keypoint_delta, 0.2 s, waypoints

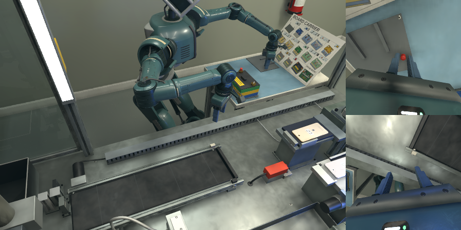R 191 734 767, -1 100 0, -55 -1 -84, 60. L 602 897 1391, 0 100 -1, -17 0 -99, 22. Base. Camera 894, -1 69 72, 100 1 0

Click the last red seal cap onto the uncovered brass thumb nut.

R499500500501500501502500500 L500504501500500498500500498 B500500500
